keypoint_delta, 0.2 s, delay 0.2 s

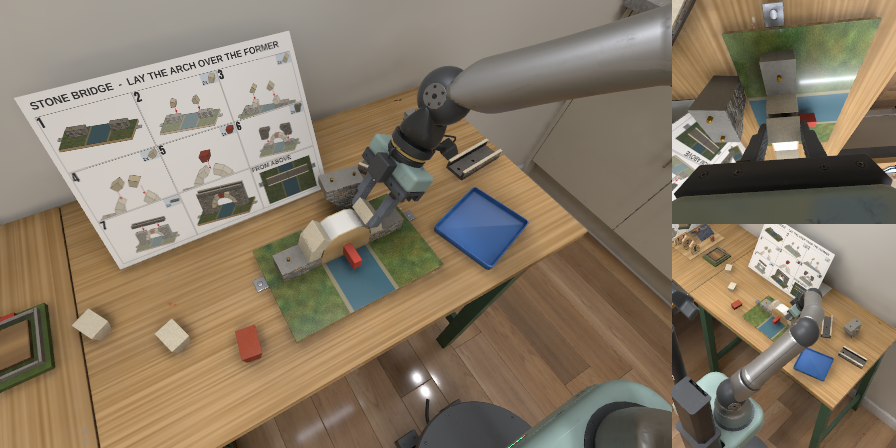R 72 506 378, -40 89 -22, 49 0 -87, 43. Camera 598, 3 82 56, 100 -3 0

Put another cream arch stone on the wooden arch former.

R499505499492499518509499484
